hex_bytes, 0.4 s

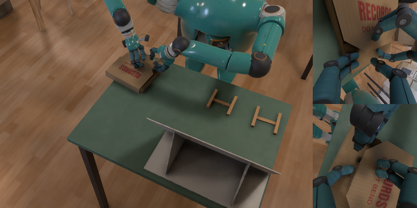R -66 1034 1081, 35 90 -25, -17 -21 -96, 46, tips 0 -33 130, 12 32 130, -12 29 129. L -9 1018 1072, -44 79 43, -55 -62 56, 26, tips 0 22 145, 12 -22 147, -12 -21 147. Base. Camera 1075, 0 78 63, 100 0 0

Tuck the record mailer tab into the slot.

7C584880D8408088179EA80080080080080080080081A812800800800800800800A9A800800800800800800800800800800800800
